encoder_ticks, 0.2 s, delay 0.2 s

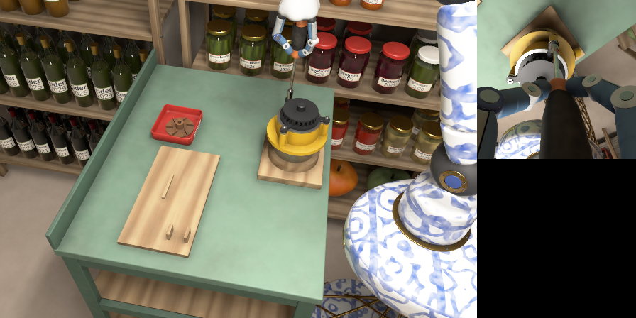R joints 29 18 -13 88 1 77 116, 397 -295 317, -6 -2 -100, -92 -38 6, 18, tips 0 -14 145, 16 9 145, -16 9 146. Torso joints 586. Base. Camera 386 595 879, 10 -67 -73, -98 -18 3
2379,2247,1897,3049,2059,2920,3363,18,0,-14,145,16,9,145,-16,9,146,586,0,0,2048

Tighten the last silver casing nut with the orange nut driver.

2361,2256,1862,3026,2081,2947,3546,4,1,-8,143,-10,4,130,11,2,131,586,0,0,2048
